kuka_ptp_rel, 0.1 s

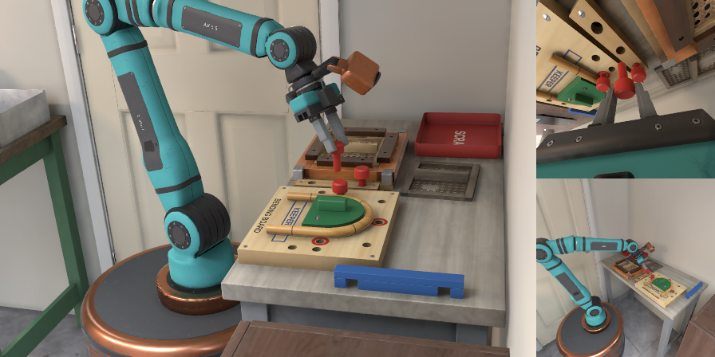R joints 9 -25 126 -5 49 10, 505 -85 94, 49 -14 -86, 28 96 0, 30. Camera 1065 -1375 608, -46 80 -38, 88 47 -7

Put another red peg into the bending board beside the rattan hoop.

PTP_REL {A1 2.07, A2 2.17, A3 -1.93, A4 1.35, A5 -0.31, A6 -2.64}
GRIP(0.3)
